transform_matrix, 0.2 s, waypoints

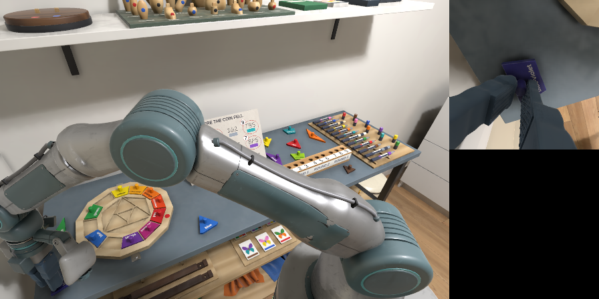R 570 413 847, -8 7 -99, -87 -50 4, 11. Base. Camera 68 364 1467, 53 -61 -59, -75 -66 1
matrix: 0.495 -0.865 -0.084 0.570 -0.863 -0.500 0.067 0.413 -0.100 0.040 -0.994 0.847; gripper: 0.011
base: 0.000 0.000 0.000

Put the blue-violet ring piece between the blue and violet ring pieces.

matrix: 0.561 -0.823 -0.091 0.570 -0.822 -0.566 0.059 0.404 -0.100 0.042 -0.994 0.875; gripper: 0.008
